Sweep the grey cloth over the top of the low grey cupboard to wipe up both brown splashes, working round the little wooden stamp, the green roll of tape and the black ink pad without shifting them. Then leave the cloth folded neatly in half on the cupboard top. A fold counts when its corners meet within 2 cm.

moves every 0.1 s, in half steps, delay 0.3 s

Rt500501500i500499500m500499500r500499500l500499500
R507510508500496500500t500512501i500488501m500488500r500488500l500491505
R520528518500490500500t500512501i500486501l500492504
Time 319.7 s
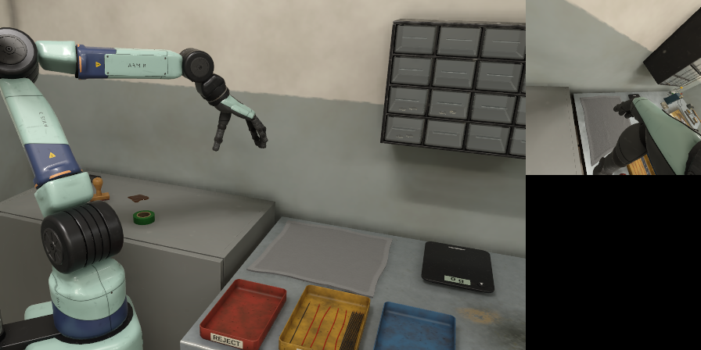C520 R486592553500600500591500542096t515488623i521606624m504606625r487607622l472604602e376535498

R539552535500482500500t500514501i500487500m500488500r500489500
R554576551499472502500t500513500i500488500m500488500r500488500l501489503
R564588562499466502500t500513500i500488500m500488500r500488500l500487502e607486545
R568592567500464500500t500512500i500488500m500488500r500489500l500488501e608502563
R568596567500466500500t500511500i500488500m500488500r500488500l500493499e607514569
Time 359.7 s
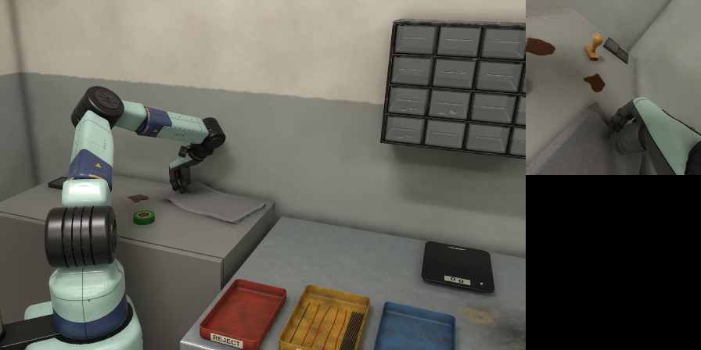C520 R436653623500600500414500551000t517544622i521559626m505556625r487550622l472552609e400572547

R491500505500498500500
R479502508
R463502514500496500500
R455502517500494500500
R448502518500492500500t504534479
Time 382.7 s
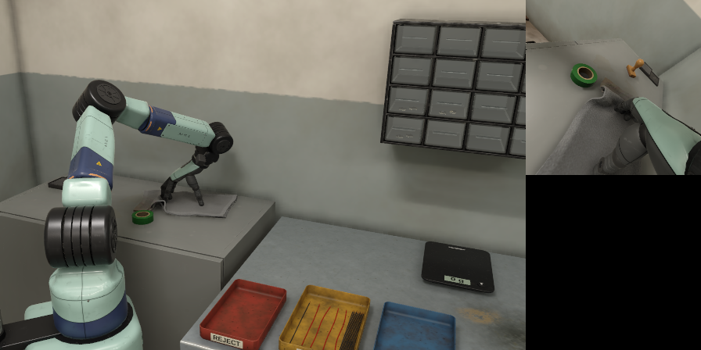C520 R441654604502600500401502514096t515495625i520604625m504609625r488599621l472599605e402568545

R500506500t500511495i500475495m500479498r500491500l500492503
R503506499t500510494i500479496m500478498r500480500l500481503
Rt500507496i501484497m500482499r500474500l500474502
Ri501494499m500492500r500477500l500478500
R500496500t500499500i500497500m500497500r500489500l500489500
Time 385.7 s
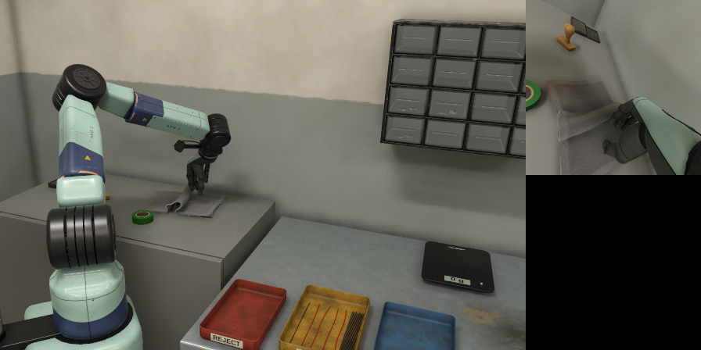C520 R453644604500600498454502589032t515524624i521571626m504571626r488572622l472575610e394558537

R515506500500538500500
R508504502500520500500
hold
hold
hold
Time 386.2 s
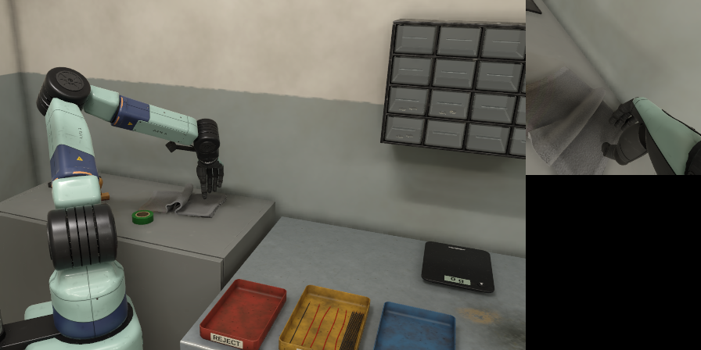C520 R459646604500600498499502600035t515522625i521572626m504572625r488572622l472575610e385559535

R500514500
R500528500
R500538500
R500536500
R500528500
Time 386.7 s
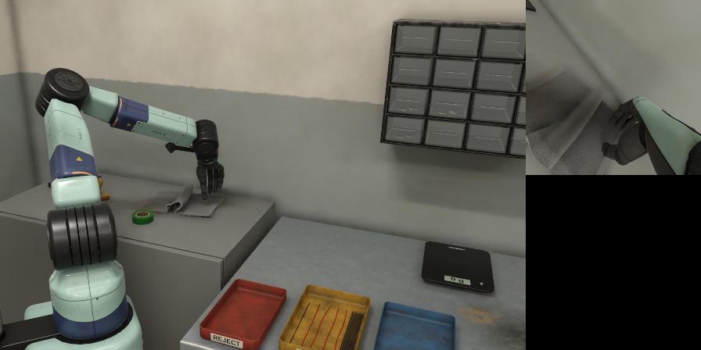C520 R458647604500600498500502600035t515522625i521572626m504572625r488572622l472575610e384560535

R500520500
hold
R501506498
hold
Ri500501500
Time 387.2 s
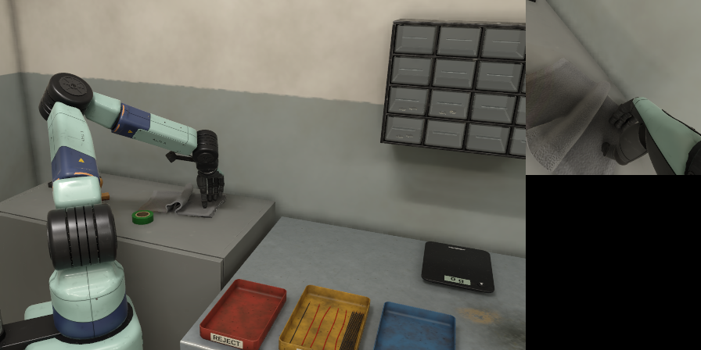C520 R459654604500600498500502600035t515522625i521571625m504572625r488572622l472575610e385563537

hold
hold
R511504496
R524504491
R540504485t500499499
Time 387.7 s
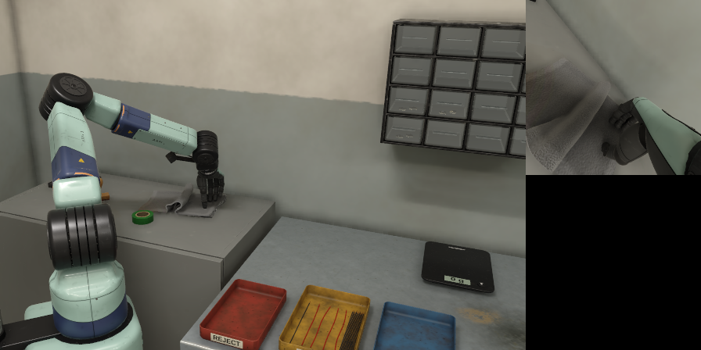C520 R459654604500600499500501600035t515522625i521572625m504572625r488572622l472575610e385563537

R552504482m499501500
R558504480
R562504480t500499500
R560502479r500497500l500496500
R563502478t500505500i500497499m500499500r500495500l500494500
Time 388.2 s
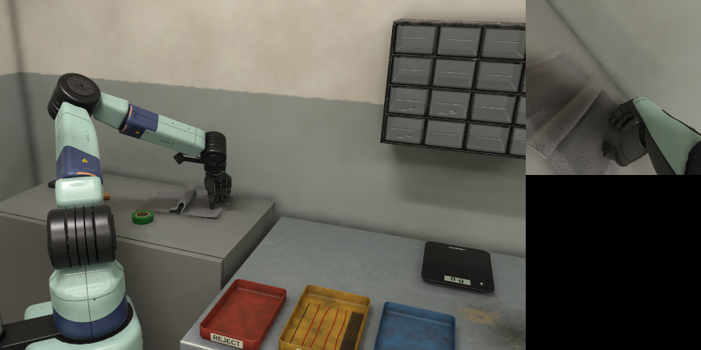C520 R466654602500600499500501600035t515522624i521572625m504572625r488572622l472575610e389563539

R561504477t501510499i500494499m501497500
R558504478t501513498i500493499r500497500
R547502484t500507499m500497500r500497500l500498500
R532502488t499501500r500496500l500496500
R518502495t499497501m500499500r500496500
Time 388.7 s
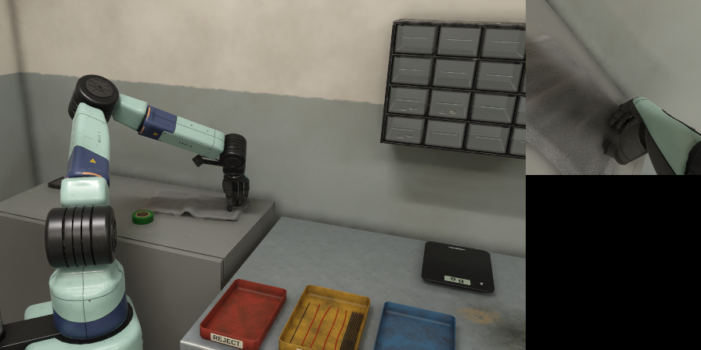C520 R480654597500600498500502600026t516528623i521568625m504570625r488568622l472569610e399564543

Ri500500501l501497500
R503502499t499497501m500500501r500498500
Rt499497501l500498500
Rm500499501r500498500
Rr500498500l500498500
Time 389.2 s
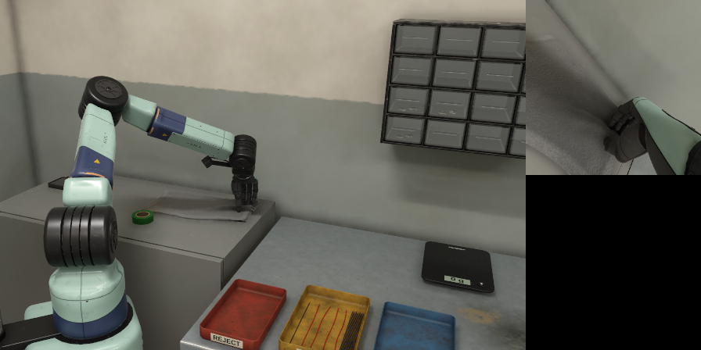C520 R485654596500600498500502600020t516531623i521565625m504566624r488563622l472565610e405565544

Ri500499500
Rr500498500
R501498498l500499500
R501488498
R499474497
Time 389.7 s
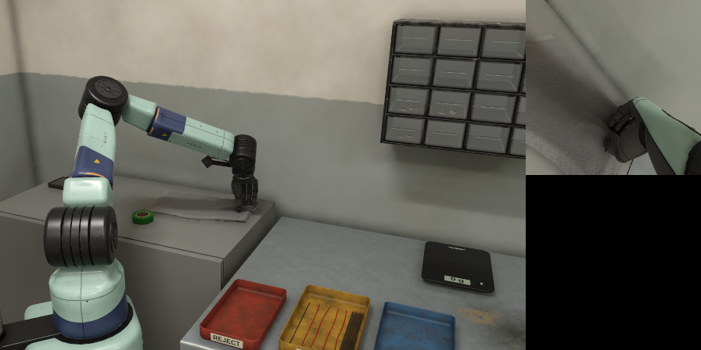C520 R485654596500600498500502600021t515529624i521565625m504565625r488561622l472562610e405565544

R497458497m500499500
R485446489500496500500t500497500i500504500m500502500r500505500l500505500
R464446468500488500500t500493500i500508500m500507500r500513500l500512500
R439452446502480501500r500510500l500512500
R419462423502472501500r500507500e449444443
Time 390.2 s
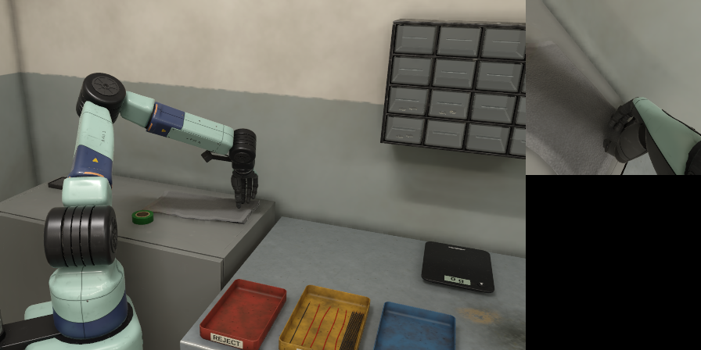C520 R485649595500600498500502600021t515528624i521564625m504565625r488560622l472562610e404563543

R408470413500468500500e444442435
R401474408500468500500e446440427
R400476407500468500500
R400476407499466502500
R409478416499468502500
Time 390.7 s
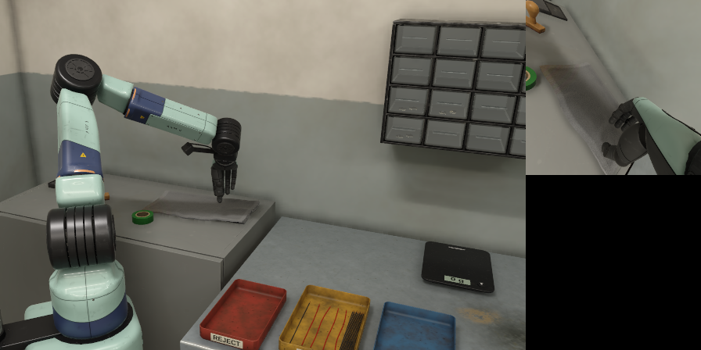C520 R469639580501600499481501598036t515522624i521572625m504572625r488572622l472575610e394551532

R431484435499476502500
R457490460499486502500
R480496482
hold
hold
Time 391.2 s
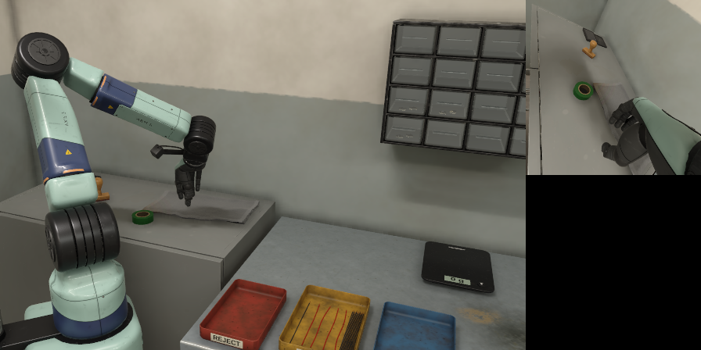C520 R449634561500600500460500591036t515522624i521572625m504572625r488572622l472575610e384538511

hold
R503478488500504500500t500490500i500510500m500510500r500511500l500510500e489496486
R505454474500510500500t500483500i500517500m500517500r500515500l500517499e479488464
R509424456500518500500r500514500e466484440
R513406444500524500500r500509500e452492436
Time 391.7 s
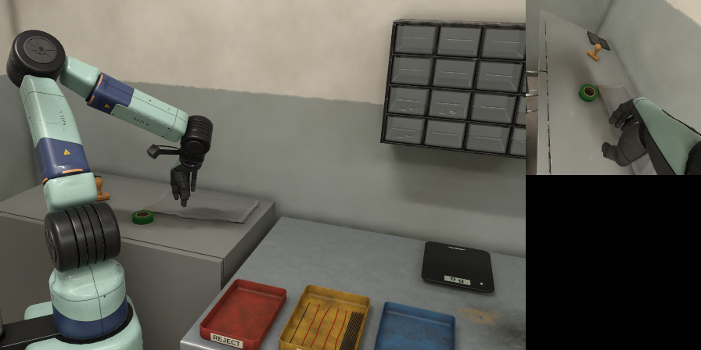C520 R447633560500600500458500591036t515521624i521572625m504573625r488572622l472575610e383537509

R516392437500528500500t500497500e440506448
R515394439500526500500e440518468
R512414450498522499500e454520485
R507442466498514499500e471516496
R504472482
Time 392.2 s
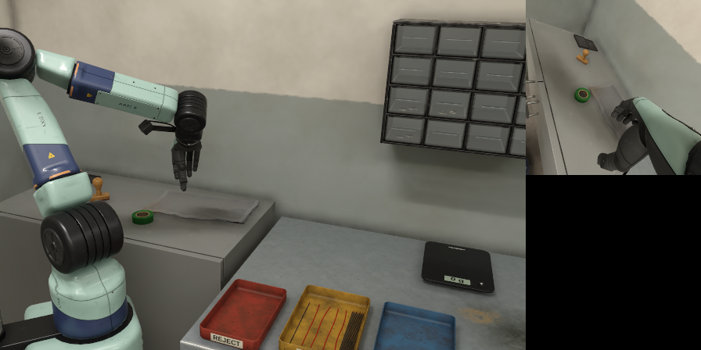C520 R450614548500600501474499597069t515505624i521589625m504589625r488590622l472592608e375535497

hold
hold
hold
hold
hold
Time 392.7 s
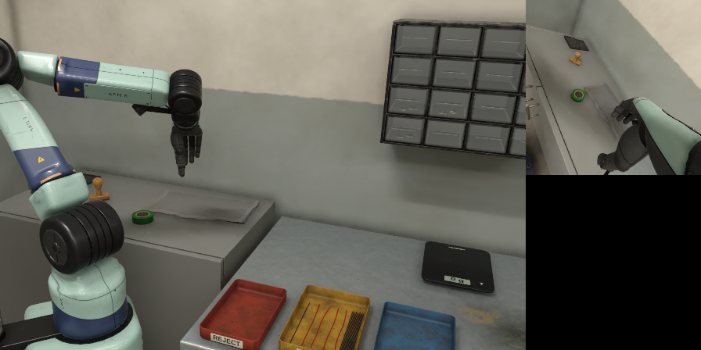C520 R451604542500600500482500598070t515504624i521589625m504589625r488590622l472592608e368538495

R500498500
hold
R500500500500502500500
hold
hold
